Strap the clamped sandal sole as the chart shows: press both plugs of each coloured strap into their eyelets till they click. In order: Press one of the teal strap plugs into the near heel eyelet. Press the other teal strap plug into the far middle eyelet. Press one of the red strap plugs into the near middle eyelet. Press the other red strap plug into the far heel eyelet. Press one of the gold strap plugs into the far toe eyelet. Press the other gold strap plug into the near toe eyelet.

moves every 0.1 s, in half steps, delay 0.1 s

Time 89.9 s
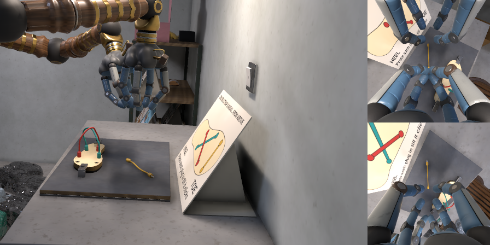C514 R473559547499600500402499522038t500471679i528500679m500529679r471500679e398503475 L458564571531581450470458414006t500513678i512500677m500487677r487500677e367535680

Lt500496501i497500501m500503501r503500501
Lt500495500i495500500m500506499r506500500
Lt500494499i494500499m500507499r506500499
Lt500496498i496500498m500505498r504500498
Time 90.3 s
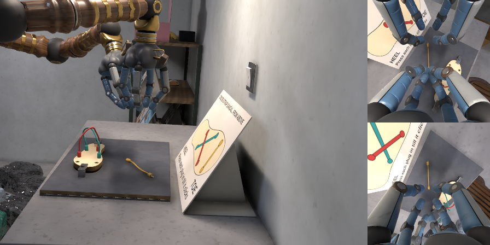C514 R473559547500600500402500522038t500471679i528500679m500529679r471500679e398503475 L458564571531581450470458414004t500511681i512500680m500488681r488500681e367535680

Lt500493496i492500495m500509495r508500495
Li491500496m500509495r509500496
Lt500497498i496500497m500505497r505500497
Lt500507499i506500498m500494498r495500498
Lt500514499i514500498m500486498r487500498
Lt500514500i514500499m500485499r486500499
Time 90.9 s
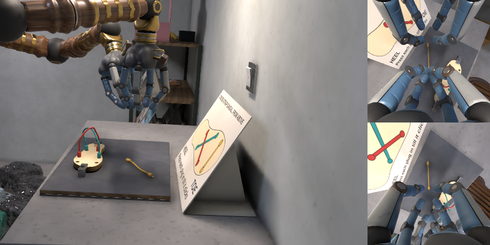C514 R473559547500600500402500522038t500471679i528500679m500529679r471500679e398503475 L458564571531581450470458414007t500514679i514500678m500487679r486500679e367535680

Lt500510500i511500501
hold
hold
hold
hold
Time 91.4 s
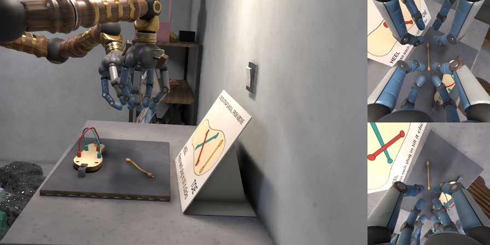C514 R473559547500600500402500522038t500471679i528500679m500529679r471500679e398503475 L458564571531581450470458414034t500526679i527500679m500473679r473500679e367535680

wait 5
L496494500
L492488505
L492482509
L491478511
L491480511
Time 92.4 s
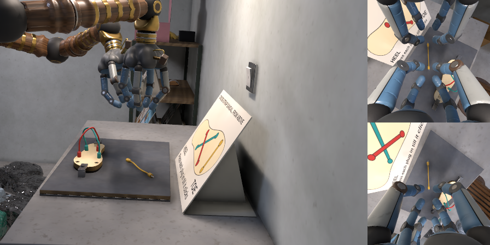C514 R473560547500600500402500522038t500471679i528500679m500529679r471500679e398503475 L457562572531581450470458414034t500526679i527500679m500473679r473500679e367534681

L493486507
L494492501
L497496498
hold
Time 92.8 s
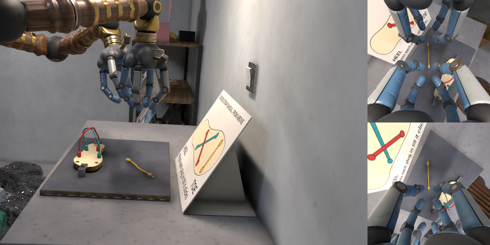C514 R473559547500600500402500522038t500471679i528500679m500529679r471500679e398503475 L456559574531581450470458414034t500526679i527500679m500473679r473500679e366533682

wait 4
L498498496
hold
hold
hold
R497500482 Lt500499500m500501500
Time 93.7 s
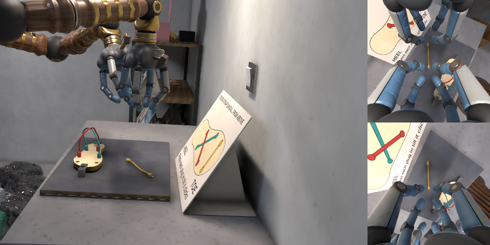C514 R473559547500600500402500522038t500471679i528500679m500529679r471500679e398503475 L456559574531581450470458414034t500526679i527500679m500473679r473500679e366533682

R497502463 Lt500495498i494500497m500507497r506500497
R499506433 Lt500497500i498500500m500502500r502500500
R500510408e490510444 L498500496t500496498i495500498m500505498r505500498
R501512395e485510437 L500508493505500503500t500492496i488500495m500512495r511500495
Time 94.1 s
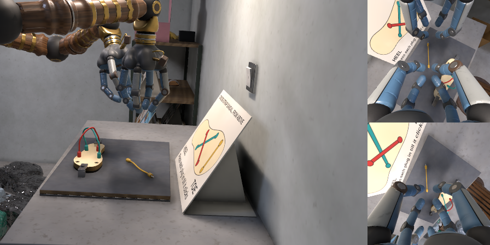C514 R473560539500600500402500522038t500471679i528500679m500529679r471500679e396504468 L456559574531581450470458414027t500523678i523500677m500477678r477500677e366533682

R501510392e482512437 L502522489510500506500t500499500i500501500m500501500r499500500
R501510395e480510441 L507542481519498512500t500497499i496500498m500504498r503500498e538474458
R502510402e482508449 L513562475529498518500t500506503i507500504m500493504r494500504e554458435
R500508427 L515574472534498521500e560464417
